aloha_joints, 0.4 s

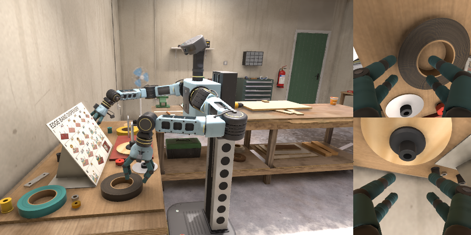R joints 78 31 -78 78 -119 54 117, 686 -98 941, 61 27 -74, -40 92 0, 50, tips 19 -33 131, 19 33 131, -19 33 131, -19 -33 131. L joints 120 106 -122 118 -100 79 8, 384 453 891, 21 -2 -98, 97 -11 21, 49, tips 19 33 131, 19 -32 131, -19 -32 131, -19 32 131. Torso joints 654. Base. Camera 336 1197 1322, -13 -96 -26, -99 13 2
[2.100, 1.842, -2.126, 2.060, -1.742, 1.387, 0.140, 0.44, 0.019, 0.033, 0.131, 0.019, -0.032, 0.131, -0.019, -0.032, 0.131, -0.019, 0.032, 0.131, 1.360, 0.542, -1.366, 1.355, -2.078, 0.950, 2.046, 0.45, 0.019, -0.033, 0.131, 0.019, 0.033, 0.131, -0.019, 0.033, 0.131, -0.019, -0.033, 0.131, 0.654, 0.000, 0.000, 0.000]

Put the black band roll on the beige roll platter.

[2.037, 1.824, -2.191, 2.037, -1.780, 1.264, 0.147, 0.44, 0.019, 0.033, 0.131, 0.019, -0.033, 0.131, -0.019, -0.033, 0.131, -0.019, 0.033, 0.131, 1.360, 0.543, -1.366, 1.356, -2.078, 0.950, 2.046, 0.45, 0.019, -0.033, 0.131, 0.019, 0.033, 0.131, -0.019, 0.033, 0.131, -0.019, -0.033, 0.132, 0.654, 0.000, 0.000, 0.000]
